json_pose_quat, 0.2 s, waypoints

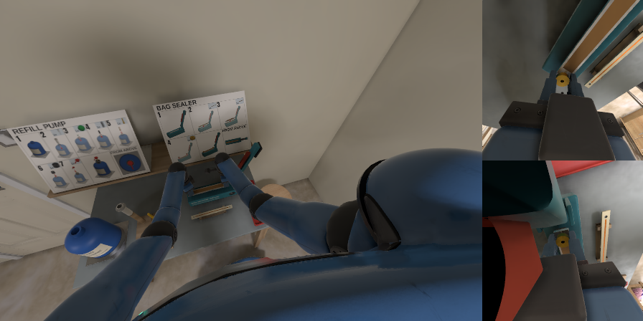R 577 -110 110, 0 0 -100, -99 13 0, 26. L 592 99 112, 0 0 -100, -94 -34 0, 25. Base. Camera 99 -26 968, 56 -21 -80, -35 -94 0
{"right": {"position": [0.577, -0.110, 0.110], "rotation": [0.002, -0.661, 0.750, 0.001], "gripper": 0.026}, "left": {"position": [0.592, 0.099, 0.112], "rotation": [0.001, 0.819, -0.573, -0.001], "gripper": 0.025}, "base": [0.000, 0.000, 0.000]}

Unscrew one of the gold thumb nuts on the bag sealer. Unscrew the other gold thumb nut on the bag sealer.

{"right": {"position": [0.578, -0.110, 0.110], "rotation": [0.001, -0.810, 0.586, 0.001], "gripper": 0.016}, "left": {"position": [0.593, 0.099, 0.111], "rotation": [0.001, 0.926, -0.379, -0.001], "gripper": 0.016}}
